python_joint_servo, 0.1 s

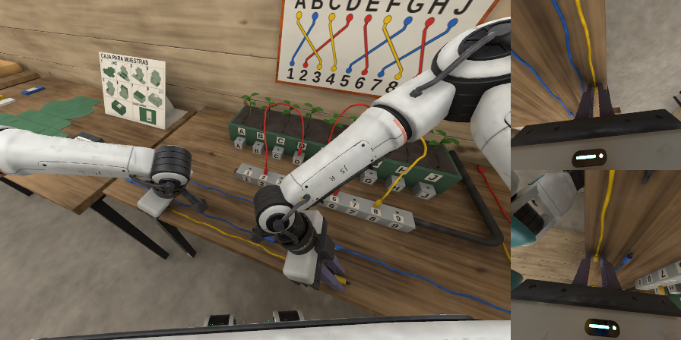R joints 105 9 -125 123 -67 86 35, 216 -190 17, -27 -59 -76, 91 -42 0, 23. L joints 96 37 -113 119 -111 97 -30, 418 255 16, 21 46 -86, -91 40 0, 12. Torso joints 316. Base. Camera 148 -4 464, 67 -3 -74, -5 -100 0
right.servo_j([1.837, 0.160, -2.190, 2.138, -1.176, 1.497, 0.608])
right.gripper.move(0.023)
left.servo_j([1.674, 0.649, -1.971, 2.083, -1.938, 1.693, -0.522])
left.gripper.move(0.012)
torso.move(0.316)
base.move(0.000, 0.000, 0.000)

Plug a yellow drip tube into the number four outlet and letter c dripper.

right.servo_j([1.835, 0.164, -2.192, 2.139, -1.180, 1.492, 0.603])
right.gripper.move(0.000)
left.servo_j([1.672, 0.649, -1.972, 2.078, -1.938, 1.689, -0.525])
left.gripper.move(0.000)
